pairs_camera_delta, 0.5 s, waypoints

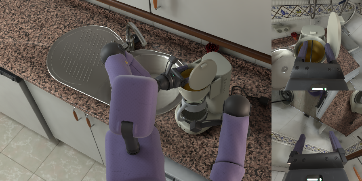R 259 148 1090, 10 60 79, -8 -79 61, 68. L 210 -70 1564, 84 -31 45, 53 67 -52, 48. Camera 1625, -10 -60 -80

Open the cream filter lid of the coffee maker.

R: position x=+1 y=+0 z=+1 | L: position x=+14 y=+12 z=-17 rotation rx=-0.1 ry=+0.3 rz=+0.1 grip=+1
